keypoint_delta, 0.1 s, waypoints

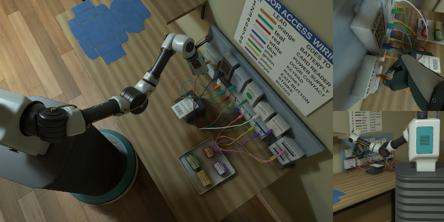R 136 1053 642, 26 80 54, 39 42 -82, 3, tips 15 33 125, 16 58 126, 6 44 72, -10 41 63, -22 39 58. Base. Camera 1216, -4 93 36, 100 5 0

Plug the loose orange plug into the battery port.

R498499500503503496499499503t499507498i501494498m500500498r500500499l500500499 B500500500
